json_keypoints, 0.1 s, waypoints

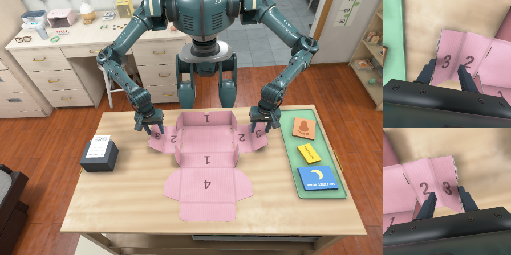R 513 -221 65, 0 7 -100, 0 -100 -7, 51. L 516 231 64, -1 -6 -100, 1 -100 6, 51. Base. Camera 1147 34 867, -63 -9 -77, -4 100 -9
{"right": {"points": [513.1, -228.8, 184.6, 512.7, -185.4, 67.3, 512.8, -255.8, 62.5]}, "left": {"points": [516.8, 238.4, 183.4, 516.4, 195.5, 65.8, 516.0, 266.7, 61.5]}, "base": [0.0, 0.0, 0.000]}

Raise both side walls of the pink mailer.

{"right": {"points": [513.0, -227.6, 185.0, 512.6, -181.6, 68.8, 513.1, -251.1, 62.2]}, "left": {"points": [517.2, 237.3, 184.2, 517.2, 191.3, 67.9, 516.7, 261.5, 61.5]}, "base": [0.0, 0.2, 0.001]}
